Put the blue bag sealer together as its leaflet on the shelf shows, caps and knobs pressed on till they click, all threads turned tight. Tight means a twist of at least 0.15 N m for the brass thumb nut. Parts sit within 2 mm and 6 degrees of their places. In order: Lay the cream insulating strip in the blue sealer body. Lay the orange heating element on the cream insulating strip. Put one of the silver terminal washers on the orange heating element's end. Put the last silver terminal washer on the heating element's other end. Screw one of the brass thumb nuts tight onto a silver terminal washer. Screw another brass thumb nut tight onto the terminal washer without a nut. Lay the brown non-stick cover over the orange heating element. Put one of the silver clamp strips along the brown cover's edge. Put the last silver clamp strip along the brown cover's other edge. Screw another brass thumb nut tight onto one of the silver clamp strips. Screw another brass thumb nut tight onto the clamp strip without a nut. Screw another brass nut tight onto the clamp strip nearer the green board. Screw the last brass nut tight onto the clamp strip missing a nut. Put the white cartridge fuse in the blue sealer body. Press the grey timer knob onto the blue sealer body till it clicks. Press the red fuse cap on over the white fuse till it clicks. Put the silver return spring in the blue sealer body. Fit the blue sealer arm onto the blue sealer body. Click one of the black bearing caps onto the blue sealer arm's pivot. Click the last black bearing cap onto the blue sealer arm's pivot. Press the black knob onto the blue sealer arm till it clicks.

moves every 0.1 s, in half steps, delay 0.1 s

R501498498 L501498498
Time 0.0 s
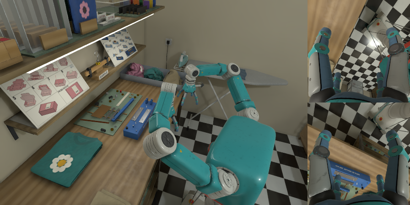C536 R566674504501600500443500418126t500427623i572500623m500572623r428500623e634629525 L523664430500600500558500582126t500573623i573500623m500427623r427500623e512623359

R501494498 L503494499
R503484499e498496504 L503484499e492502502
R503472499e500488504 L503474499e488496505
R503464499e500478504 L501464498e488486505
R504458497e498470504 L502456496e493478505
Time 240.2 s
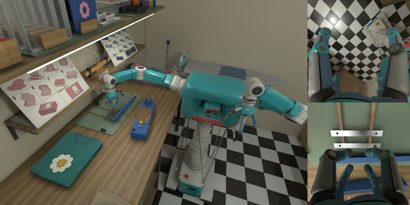C536 R429710531501600501589499546038t500474623i526500623m500526623r474500623e479665582 L617653424500600500405500531126t500573623i573500623m500427623r427500623e682632424

R469532510501500507500
R464522512504500514500
R471510511504500514500
R480502507501500510500
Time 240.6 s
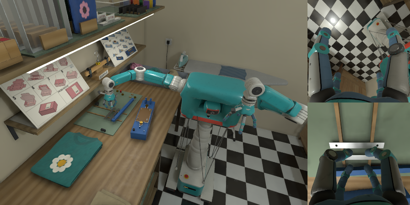C536 R422716533495600503589503546038t500474623i526500623m500526623r474500623e479666581 L617653424500600500405500531126t500573623i573500623m500427623r427500623e682632424

R489498503502500505500
hold
hold
R502498501
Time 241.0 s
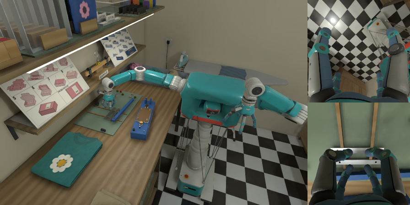C536 R420717533491600504589506546038t500474623i526500623m500526623r474500623e479666580 L617653424500600500405500531126t500573623i573500623m500427623r427500623e682632424

hold
hold
R503516499498500499500
R504536497497500496500
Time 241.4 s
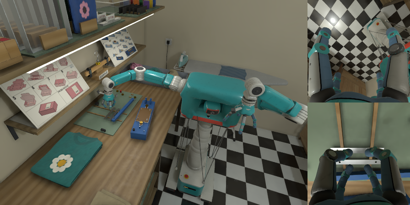C536 R420717533491600504589506546038t500474623i526500623m500526623r474500623e479666580 L617653424500600500405500531126t500573623i573500623m500427623r427500623e682632424

R501548498496500491500
R500552500494500485500
R500542500495500488500
R500528500
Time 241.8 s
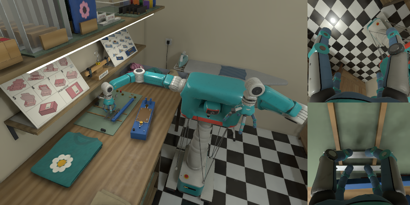C536 R421728533499600501589500546038t500474623i526500623m500526623r474500623e478669579 L617653424500600500405500531126t500573623i573500623m500427623r427500623e682632424

R502512501
R502502501500500500500
hold
hold
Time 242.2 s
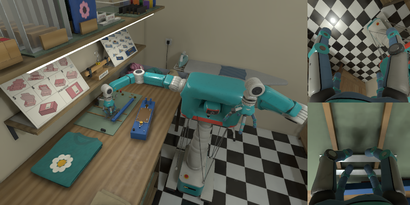C536 R421731533501600501589499546038t500474623i526500623m500526623r474500623e477671578 L617653424500600500405500531126t500573623i573500623m500427623r427500623e682632424

R499500502
R498504504t500505500i496500500m500496500r503500500
R499504502r504500500
Rt500506500i495500500m500495500
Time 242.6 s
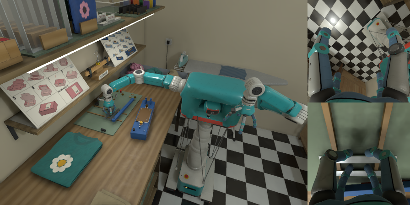C536 R421731533500600501589499546036t500475623i525500623m500525623r474500623e477671578 L617653424500600500405500531126t500573623i573500623m500427623r427500623e682632424

R500498500t500505500i495500500m500495500r504500500
Rt500505500i495500500m500495500r504500500
Rt500500499i495500500m500501500r502500500
Rt500504498i496500498m500495498r504500498
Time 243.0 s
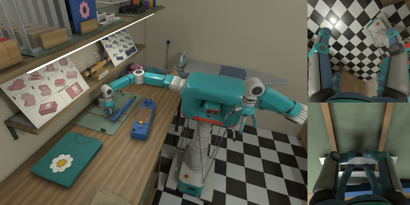C536 R421732533500600501589499546026t500481624i520500623m500521624r478500623e477672577 L617653424500600500405500531126t500573623i573500623m500427623r427500623e682632424

Rt500512494i485500493m500483492r515500493
Rt500519490i476500485m500473485r525500486
Rt500520489i474500484m500472483r526500485
R501500503503500499500t500513494i480500489m500480489r519500490
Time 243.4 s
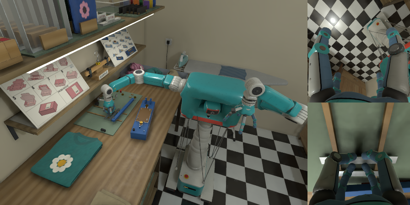C536 R421732533500600500589499546019t500485621i517500622m500518622r482500622e477672577 L617653424500600500405500531126t500573623i573500623m500427623r427500623e682632424

Rt500508496i486500492m500486493r513500494
Rt500504499i493500496m500493497r506500498
R501500503500500500500t500503499i494500497m500494498r504500499
hold
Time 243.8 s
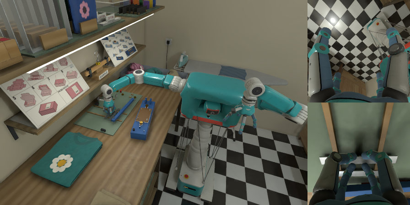C536 R421731533500600501589499546019t500485622i517500622m500518622r482500622e477671577 L617653424500600500405500531126t500573623i573500623m500427623r427500623e682632424

Rr505500498
hold
R502494501
R502484501
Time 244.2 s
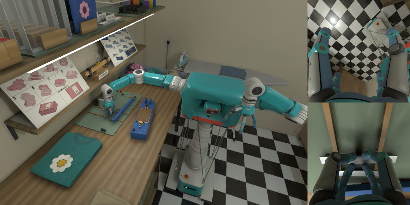C536 R421731533500600501589499546020t500485622i517500622m500518622r481500622e477671577 L617653424500600500405500531126t500573623i573500623m500427623r427500623e682632424

R503460499502500508500
R509442496504500514500t500505498i492500496m500491496r507500497
R532436483501500503500t500506497i491500495m500490495r509500496
R556440469497500489500i489500495m500489495r510500496
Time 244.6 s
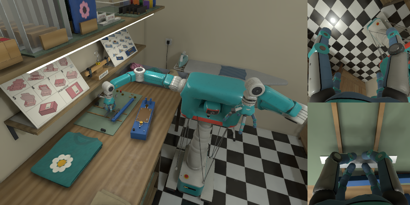C536 R422722532495600503589503546019t500485622i517500622m500518622r481500622e478668580 L617653424500600500405500531126t500573623i573500623m500427623r427500623e682632424

R572446460497500489500t500507496i488500494m500488494r511500495
R580452455t500508496i487500494m500487494r512500495
R585460453499498497500t500509495i486500492m500486493r513500493
R589470451498494499500t500510495i484500492m500485493r514500493
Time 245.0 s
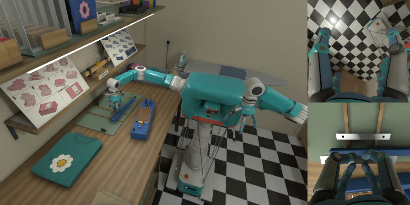C536 R439711523500600502589499546018t500485622i517500622m500517622r483500621e479665582 L617653424500600500405500531126t500573623i573500623m500427623r427500623e682632424

R589482451498492499500t500511494i483500491m500484492r515500493
R592492450499490497500t500512493i482500490m500483491r515500492
R593496448501488498500t500513493i481500489m500482491r516500492
R590498449500486500500t500513492i480500488m500481490r517500491
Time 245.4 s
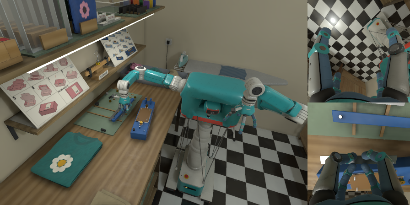C536 R459709512501600501585499552018t500485622i517500623m500516621r484500621e479665581 L617653424500600500405500531126t500573623i573500623m500427623r427500623e682632424

R580498455498488499500t500514492i478500487r518500491
R568498464499490497500t500515491i477500486m500480489r519500490
R549498474499494497500t500516490i476500485m500479488r520500489
R530496482498496499500t500517489i475500483m500478487r520500488
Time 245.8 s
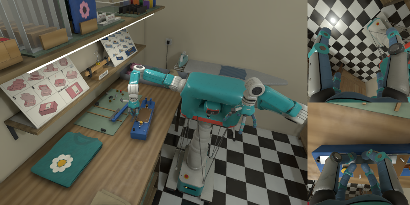C536 R475709503501600502581498559017t500485622i517500623m500516621r484500620e477660575 L617653424500600500405500531126t500573623i573500623m500427623r427500623e682632424

R515498494
R504498500
hold
Ri474500482m500482491r517500492
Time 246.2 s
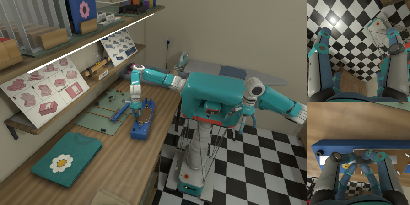C536 R478709501501600501580499560015t500485622i517500623m500513618r486500618e476659573 L617653424500600500405500531126t500573623i573500623m500427623r427500623e682632424

Ri474500483m500480490r518500491 B499500500
B490500500
B476500500
B465500499
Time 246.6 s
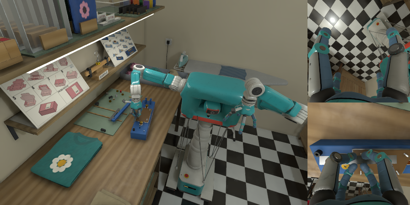C536 R479709503501600502580498560015t500485622i517500623m500513619r487500618e477659575 L618654426500600501405500531126t500573623i573500623m500427623r427500623e683632426

B462500498
B470500498
B485500498
hold
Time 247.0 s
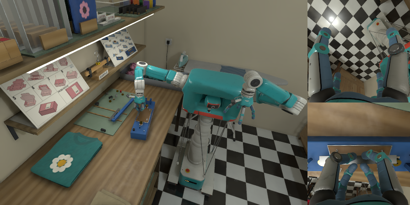C536 R483709518501600501580499560015t500485622i517500623m500513619r487500618e481659589 L623653442500600500405500531126t500573623i573500623m500427623r427500623e688632439

hold
hold
hold
hold
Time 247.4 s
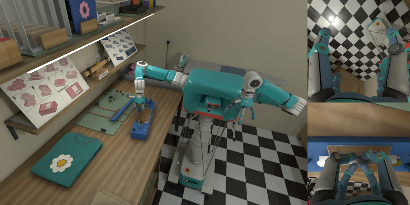C536 R483709518501600501580499560015t500485622i517500623m500513619r487500618e481659590 L623653441500600500405500531126t500573623i573500623m500427623r427500623e688632440

hold
hold
hold
hold
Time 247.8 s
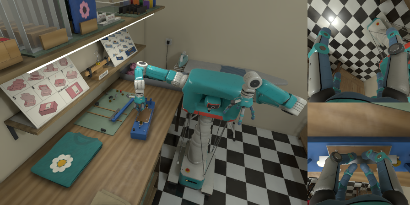C536 R483709518501600501580498560015t500485622i517500623m500513619r487500618e481659590 L622653441500600500405500531126t500573623i573500623m500427623r427500623e688632440

R503506504503502515500
R504514505503502527500
R504518505503502524500
R503518504
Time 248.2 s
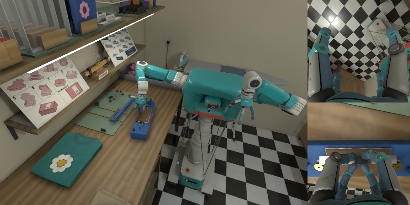C536 R483711519488599503580508559015t500485622i517500623m500513619r487500618e481657590 L622653441500600500405500531126t500573623i573500623m500427623r427500623e688632440

R501512503500500504500
R500502500
hold
hold
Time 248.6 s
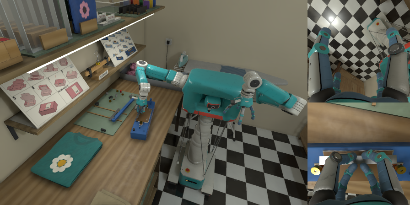C536 R483714519484599503580511559015t500485622i517500623m500513619r487500618e481657589 L622653441500600500405500531126t500573623i573500623m500427623r427500623e688632440

hold
R500502500503500499500
R500504500
R500506500
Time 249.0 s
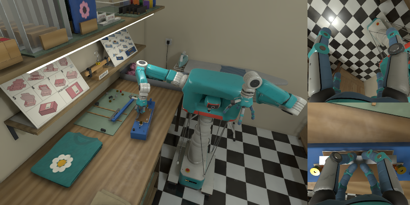C536 R483714519485599505580510559015t500485622i517500623m500513619r487500618e481656588 L622653441500600500405500531126t500573623i573500623m500427623r427500623e688632440

R500508500500498500500
R500508500
R502508501
R499510502
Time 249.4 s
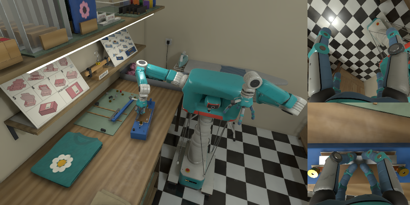C536 R483716518485599505580509559015t500485622i517500623m500513618r487500618e481655588 L622653441500600500405500531126t500573623i573500623m500427623r427500623e688632440

R499496502
hold
hold
hold
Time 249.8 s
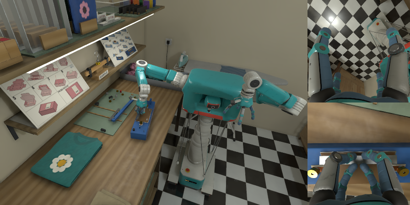C536 R483716518485599505580509559014t500485622i517500623m500513618r487500618e481655588 L622653441500600500405500531126t500573623i573500623m500427623r427500623e688632440

hold
hold
Rt500515491i477500485m500483492r516500493
Rt500506496i488500492m500493498r506500499
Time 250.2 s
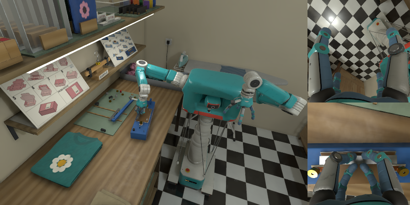C536 R483716518485599505580509559014t500485622i517500623m500513618r487500618e481655588 L622653441500600500405500531126t500573623i573500623m500427623r427500623e688632440

Rt500495500i502500499m500506504r494500504
Rt500492501i507500500m500511505r490500505
Rt500491501i507500500m500511504r488500505
Rt500494501i505500501m500510503r490500504
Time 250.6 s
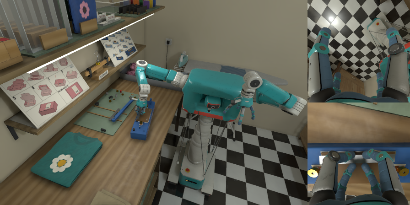C536 R483716518485599504580509559027t500479623i520500623m500520622r481500622e481655588 L622653441500600500405500531126t500573623i573500623m500427623r427500623e688632440

Rt500498500i502500500m500503501r496500501
Rr500500499
Rt500501500
Rm500499499
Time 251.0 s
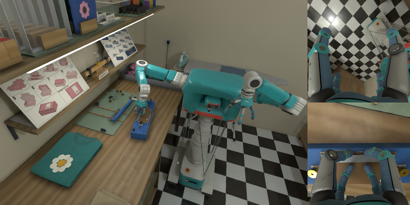C536 R483716518485599505580509559036t500476623i524500623m500525624r475500623e481655588 L622653441500600500405500531126t500573623i573500623m500427623r427500623e688632440

hold
hold
R499490502t500498500i502500500m500501500r499500500
R499482502
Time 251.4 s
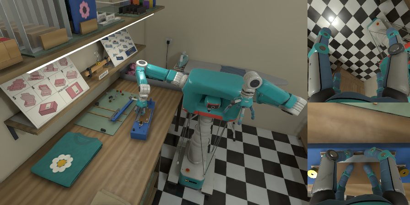C536 R483716518485599505580509559034t500476623i524500623m500524623r476500623e481655588 L622653441500600500405500531126t500573623i573500623m500427623r427500623e688632440

R502476501
R496472503t500496500i504500500m500504500r496500500
R469480510497504496500t500494500i506500500m500507500r493500500
R439490519494508494500i506500500
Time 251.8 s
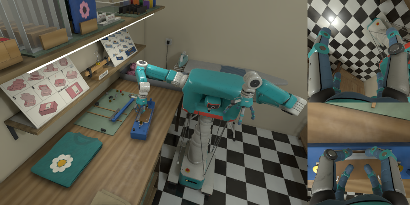C536 R482711519485599504580509559040t500473623i527500623m500526623r474500623e481656588 L622653441500600500405500531126t500573623i573500623m500427623r427500623e688632440

R420494524493510492500
R409494528493512492500
R405494527493512492500
R408494527493512492500e504504509
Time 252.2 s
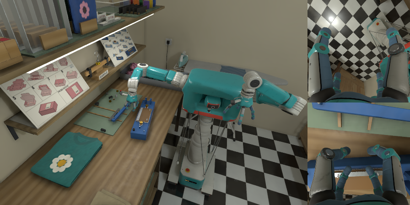C536 R464710524492600500585507552049t500469623i532500623m500531623r468500623e483664594 L622653441500600500405500531126t500573623i573500623m500427623r427500623e688632440

R420494524494510494500
R434494521496508495500
R451496514497506496500
R470498509496504498500
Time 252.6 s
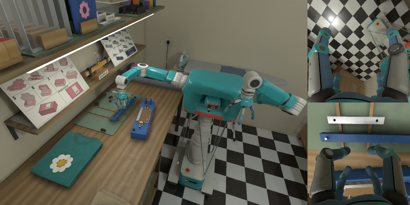C536 R449709528497600496589504546049t500469623i532500623m500531623r468500623e483664594 L622653441500600500405500531126t500573623i573500623m500427623r427500623e688633440

R488498505498502499500
R498498504
hold
hold
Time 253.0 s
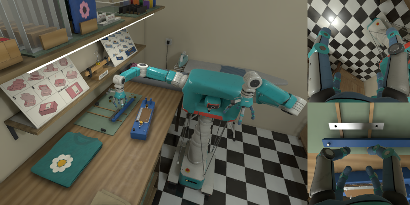C536 R445709529499600495590503544049t500469623i532500623m500531623r468500623e482664594 L622653441500600500405500531126t500573623i573500623m500427623r427500623e688633440

B496500500
B483500500
B469500501
B462500499
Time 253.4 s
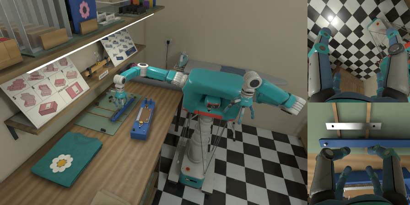C536 R446710530499600495589503545049t500469623i532500623m500531623r468500623e483664597 L623654443500600501405500531126t500573623i573500623m500427623r427500623e689633444

B465500499
B476500499
hold
hold
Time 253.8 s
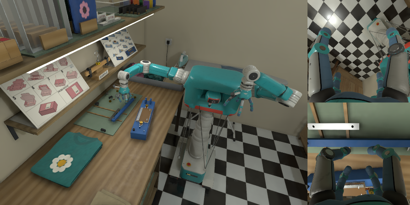C536 R450709545498600495589504545049t500469623i532500623m500531623r468500623e488664610 L628653458500600500405500531126t500573623i573500623m500427623r427500623e693633457

hold
hold
hold
hold
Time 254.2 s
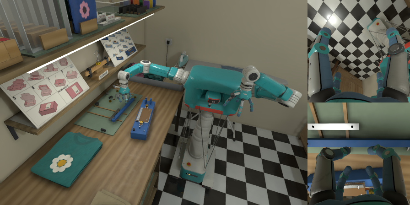C536 R450709546498600495589504545049t500469623i532500623m500531623r468500623e488664611 L628653458500600500405500531126t500573623i573500623m500427623r427500623e693633457

hold
hold
hold
R497514501
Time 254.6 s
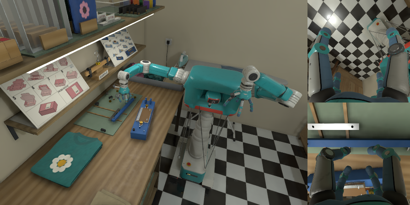C536 R450709545499600495589504545049t500469623i532500623m500531623r468500623e488664611 L628653458500600500405500531126t500573623i573500623m500427623r427500623e693633457

R493532501
R490548501
R490558501
R495556502
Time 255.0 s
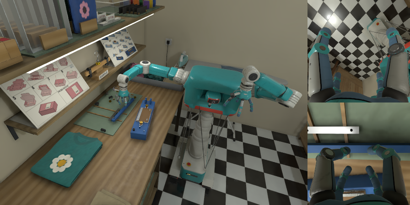C536 R449718545499600495590503544049t500469623i532500623m500531623r468500623e488665610 L628653458500600500405500531126t500573623i573500623m500427623r427500623e693633457

R499546502
R500532500
R500520500
R501508503
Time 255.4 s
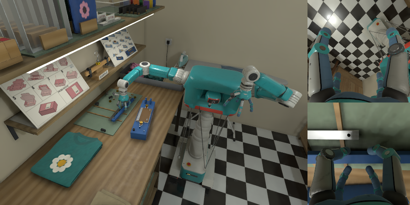C536 R448727545499600495590503544049t500469623i532500623m500531623r468500623e487668610 L628653458500600500405500531126t500573623i573500623m500427623r427500623e693633457

hold
hold
R500498500
hold
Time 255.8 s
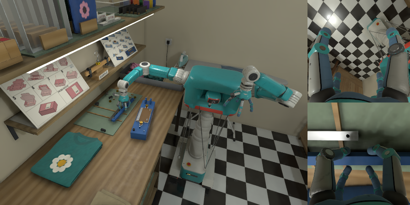C536 R448728545499600495590504544049t500469623i532500623m500531623r468500623e487668610 L628653458500600500405500531126t500573623i573500623m500427623r427500623e693633457

hold
R499502502
R499508502t500505500i496500500m500496500r504500500
Ri495500500m500495500
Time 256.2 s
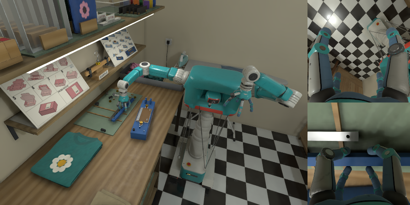C536 R448729545499600495590504544049t500469623i532500623m500531623r468500623e487668610 L628653458500600500405500531126t500573623i573500623m500427623r427500623e693633457

Rt500505500i495500500m500495500r505500500
Rt500505500i495500500m500495500r505500500
Rt500505500i495500500m500495500r505500500
Rt500505500i495500500m500495500r505500500
